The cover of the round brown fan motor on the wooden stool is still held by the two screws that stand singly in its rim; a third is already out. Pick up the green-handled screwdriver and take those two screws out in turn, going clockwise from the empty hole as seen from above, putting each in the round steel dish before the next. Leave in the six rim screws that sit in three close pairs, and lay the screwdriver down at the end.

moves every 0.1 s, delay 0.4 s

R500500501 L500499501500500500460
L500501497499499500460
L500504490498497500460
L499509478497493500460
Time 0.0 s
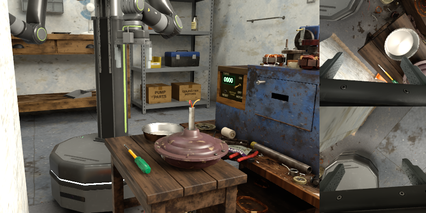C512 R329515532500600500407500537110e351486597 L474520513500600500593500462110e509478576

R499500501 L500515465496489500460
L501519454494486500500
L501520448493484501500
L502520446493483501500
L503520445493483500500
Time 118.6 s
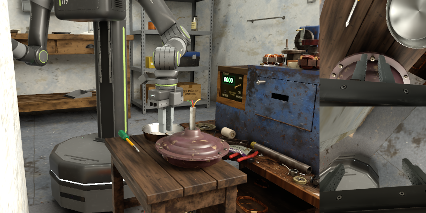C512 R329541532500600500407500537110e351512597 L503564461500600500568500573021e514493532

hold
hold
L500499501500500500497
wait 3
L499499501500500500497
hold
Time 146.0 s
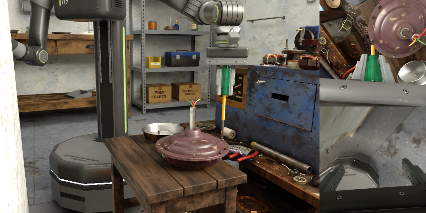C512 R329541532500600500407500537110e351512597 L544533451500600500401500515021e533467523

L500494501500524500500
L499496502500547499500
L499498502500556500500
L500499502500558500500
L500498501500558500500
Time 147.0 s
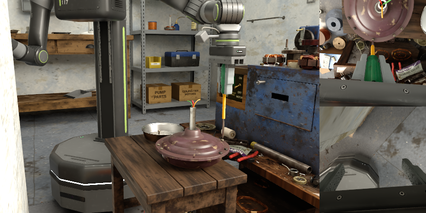C512 R329541532500600500407500537110e351512597 L545532450500600500472500596021e534466523

L499498501500558500500
L499498501500559499500
L500499502500559499500
L500499502500558500500
L499498501500558500500
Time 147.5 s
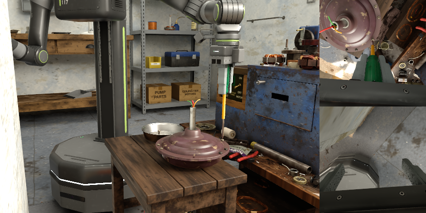C512 R329541532500600500407500537110e351512597 L545532451500600500574500567021e534466523

L499498501500559500500
L500498502500559500500
L500499502500558500500
L500499501500558499500
L499499501500559499500
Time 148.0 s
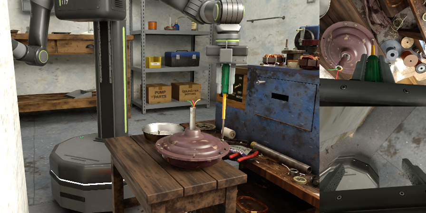C512 R329541532500600500407500537110e351512597 L544532450500600500593500463021e534466523

L499498502500559500500
L499498502500558500500
L500498501500558500500
L500499501500558500500
L499499502500559500500
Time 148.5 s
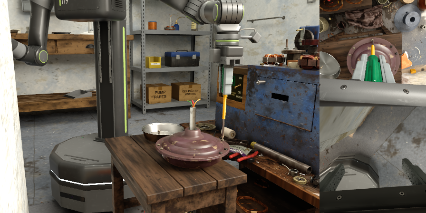C512 R329541532500600500407500537110e351512597 L545532450501600500507500400021e534466523

L499498502500555500500
L499498501500534500500
hold
hold
L500498502
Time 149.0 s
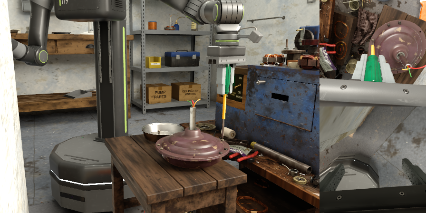C512 R329541532500600500407500537110e351512597 L544532451501600500414501449021e534466523

L500499502
L500502502500501500500
L499504501500497500500
L499502501499475500500
L500501502499453500500
L500501501499443500500
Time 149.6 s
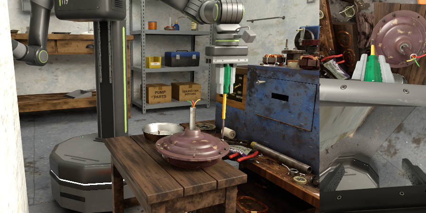C512 R329541532500600500407500537110e351512597 L545532451501600500406501467021e534466523

L500501501499441500500
L500501501499441500500
L500501501499441500500
L499501501499440500500
L499501501499440500500
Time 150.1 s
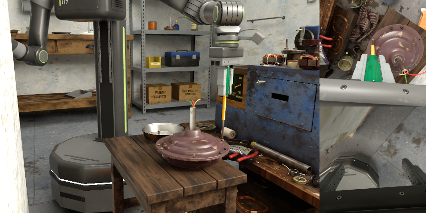C512 R329541532500600500407500537110e351512597 L545533451500600500439500421021e533467523

L500501501499441500500
L500501501499441500500
L500501501499441500500
L500501501499440500500
L500501501499440500500
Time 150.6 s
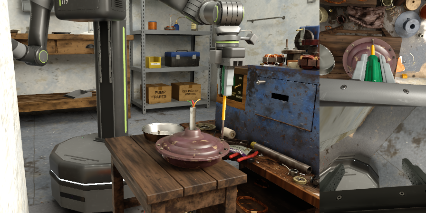C512 R329541532500600500407500537110e351512597 L544533451500600501545500410021e533467523

L500501501499441499500
L500501501499441499500
L500501501499441499500
L500501501499441500500
L500501501499441500500
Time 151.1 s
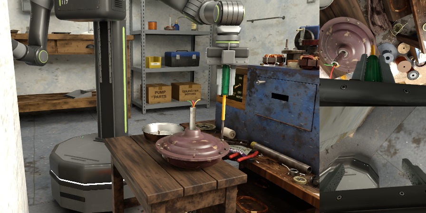C512 R329541532500600500407500537110e351512597 L545533451500600501600500501021e533467523

L500501501499440499500
L500502501499440499500
L500502501499441499500
L500502501499441500500
L500502501499441500500
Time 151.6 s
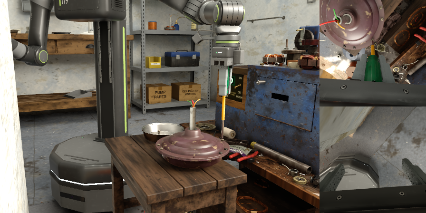C512 R329541532500600500407500537110e351512597 L544533451500600501553500585021e533467522

L500502502499441499500
L500502502499440499500
L500502501499444500500
L500502501499466500500
L500502501499488500500
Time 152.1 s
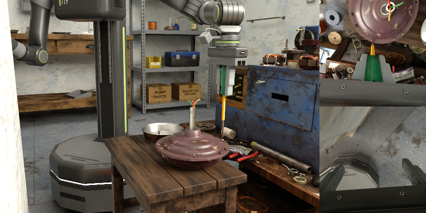C512 R329541532500600500407500537110e351512597 L544533450500600501438499579021e533467522

hold
hold
L499498501
L499495502499504499500
L500495502500524500500
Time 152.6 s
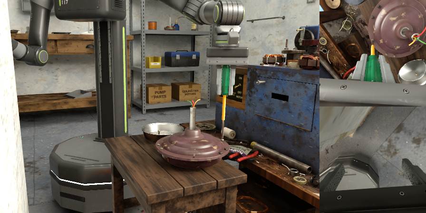C512 R329541532500600500407500537110e351512597 L545533451500600500401500515021e533467523

L500496502500546500500
L499498501500556500500
L499498501500558500500
L499498501500558500500
L500498502500559500500
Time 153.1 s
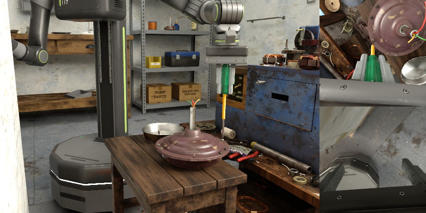C512 R329541532500600500407500537110e351512597 L545532451500600500405500531021e534466523

L500499502500559500500
L499499502500558500500
L499499501500558500500
L500498501500558500500
L499498501500559500500
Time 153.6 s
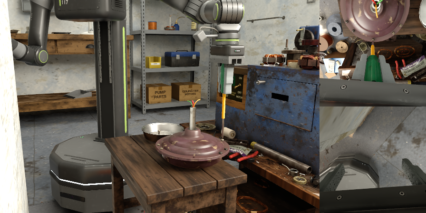C512 R329541532500600500407500537110e351512597 L544532450500600500473500596021e534466523

L499498502500559499500
L499499502500558499500
L500499502500558500500
L500499501500558500500
L500498501500559500500
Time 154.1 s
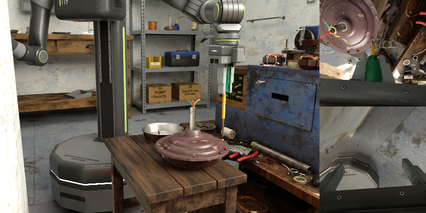C512 R329541532500600500407500537110e351512597 L544532450500600500581500558021e534466523

L499498502500559500500
L499498502500558500500
L500499501500558500500
L500499501500559500500
L499498502500558500500
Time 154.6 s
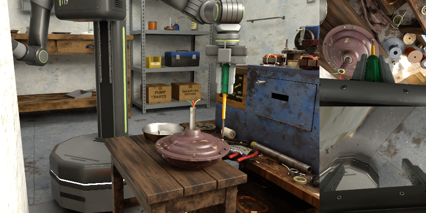C512 R329541532500600500407500537110e351512597 L545532451500600500588500452021e534466523

L499498502499558500500
L500498501499559500500
L500499501500559499500
L499499501500558499500
L499498502500554500500
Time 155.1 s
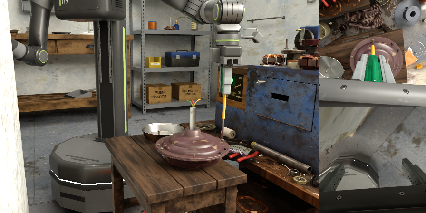C512 R329541532500600500407500537110e351512597 L544532451500600501496501400021e534466523

L500498502500533500500
L500498501500512500500
L499499501
hold
hold
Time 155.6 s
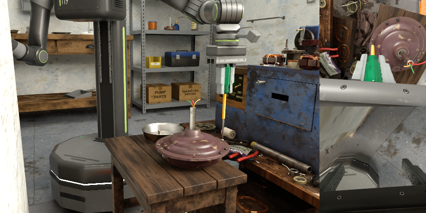C512 R329541532500600500407500537110e351512597 L544532451501600500409501458021e534466523

hold
L500501502
L500504502500496500500
L499503501499475500500
L499501501500453500500
L500501501500443500500
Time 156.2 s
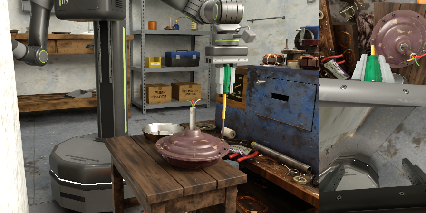C512 R329541532500600500407500537110e351512597 L545532451501600500405501468021e534466523

L499501501499441500500
L499501502499441500500
L500501501499441500500
L500501501499441500500
L499501501499441500500
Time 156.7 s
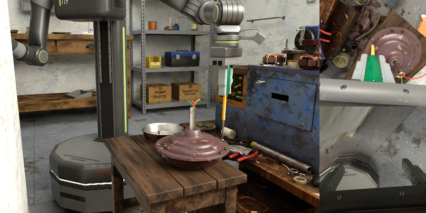C512 R329541532500600500407500537110e351512597 L545533451500600501449501414021e533467522

L499501501499441500500
L500501501499440500500
L500501501499440500500
L500501501499441500500
L500501501499441500500
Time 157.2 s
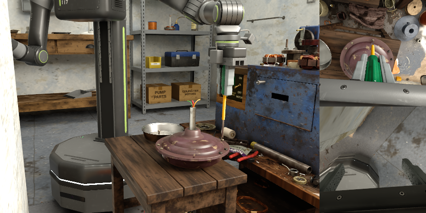C512 R329541532500600500407500537110e351512597 L544533451500600501554500416021e533467523

L500501501499440500500
L500501501499440499500
L500501501499441499500
L500501501499441499500
L500501501499440500500
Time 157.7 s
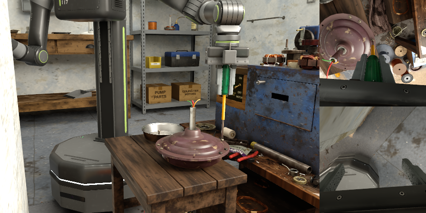C512 R329541532500600500407500537110e351512597 L544533451500600501599500512021e533467522

L500502501499441500500
L500502501499441499500
L500502501499441499500
L500502502499440499500
L500502502499440500500
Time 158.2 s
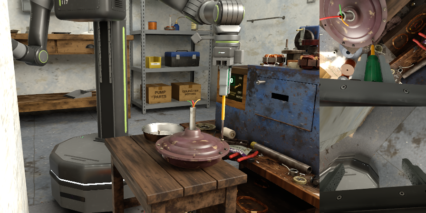C512 R329541532500600500407500537110e351512597 L544533451500600501533500595021e533467522

L500502502499441500500
L500502501500441500500
L500502501500445500500
L500502502499466500500
L499502502499487500500
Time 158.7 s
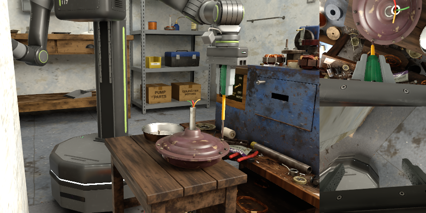C512 R329541532500600500407500537110e351512597 L544533451500600500429500571021e534467523

hold
hold
L499498502
L499494502500504500500
L500494501500525500500
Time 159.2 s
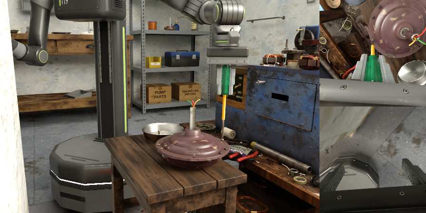C512 R329541532500600500407500537110e351512597 L545533451500600500401500514021e534467523

L500496501500547500500
L499498502500556500500
L499498502500558500500
L500498502500559500500
L500498501500559500500
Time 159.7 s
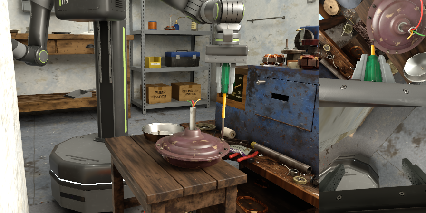C512 R329541532500600500407500537110e351512597 L545532451500600500408500540021e534466523

L500499501500558500500
L499499501500558500500
L499499502500558500500
L499498502500559500500
L500498502500559500500
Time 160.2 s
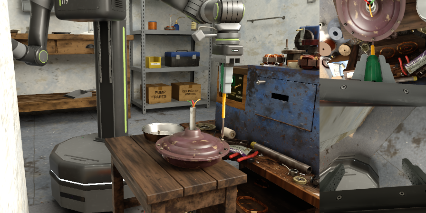C512 R329541532500600500407500537110e351512597 L545532451500600500495500600021e534466523

L500498501500558500500
L500499501500558500500
L499499501500559500500
L499499502500559500500
L499498502500559500500
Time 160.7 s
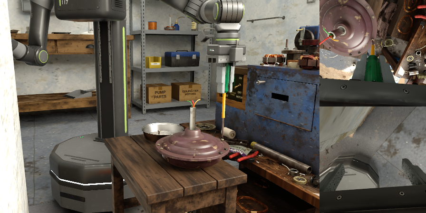C512 R329541532500600500407500537110e351512597 L545532451500600500587500549021e534466523

L500498502499559500500
L500498501499558500500
L499499501500558499500
L499499501500559499500
L499498502500559500500
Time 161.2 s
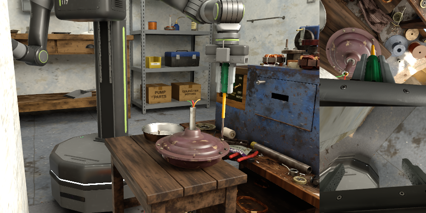C512 R329541532500600500407500537110e351512597 L544532451500600500582500442021e534466523

L500498502500559500500
L500498502500558500500
L500499501500558500500
L499499501500559500500
L499499501500555500500
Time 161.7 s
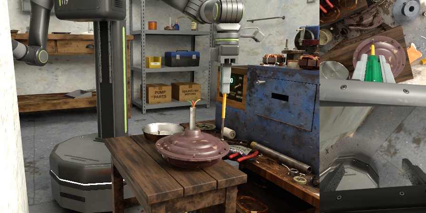C512 R329541532500600500407500537110e351512597 L544532451500600500495500400021e534466523

L499498502500534500500
hold
hold
L500498501499500500500
hold
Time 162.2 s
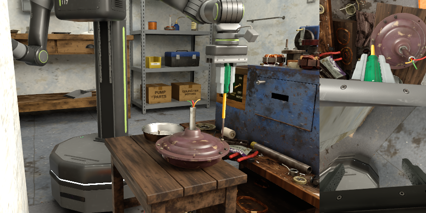C512 R329541532500600500407500537110e351512597 L544532450500600500407501464021e534466523

hold
L499503502500500500500
L499506502500496500500
L499504501500475500500
L500501501500453500500
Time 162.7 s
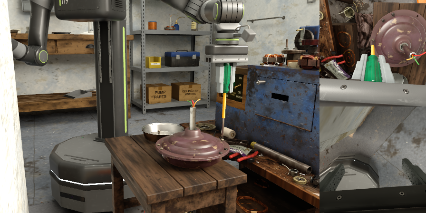C512 R329541532500600500407500537110e351512597 L544532451500600500405500468021e535466523

L500502501500443500500
L500502502499441500500
L499502502499441500500
L500502501499441500500
L499502501500440500500
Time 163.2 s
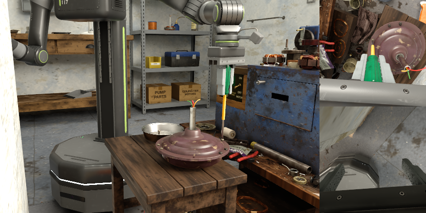C512 R329541532500600500407500537110e351512597 L544533451500600500423500437021e534467523

L499502501500440500500
L499502502499441500500
L500502502499441500500
L500502501499441500500
L500502501499441500500
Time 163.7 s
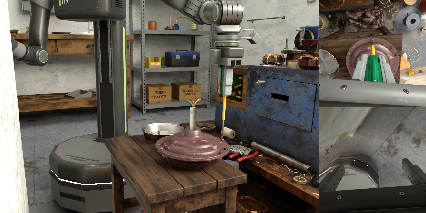C512 R329541532500600500407500537110e351512597 L544533451500600501534500406021e533467523

L499502501499440500500
L500502501499440500500
L500502501499441500500
L500502501499441500500
L499502501499441500500
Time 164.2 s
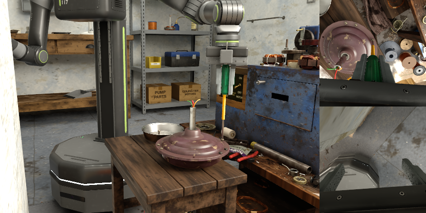C512 R329541532500600500407500537110e351512597 L544533451500600501599500489021e533467523

L499502501499440499500
L499502502499440499500
L500502502499441500500
L500502502499441500500
L500502501499441500500
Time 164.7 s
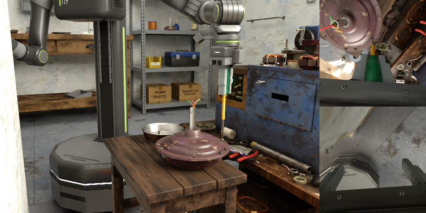C512 R329541532500600500407500537110e351512597 L544533451500600501554499584021e533467522

L500502501499441500500
L500502501499440500500
L500502502499440499500
L500502502499445499500
L500502502499466500500
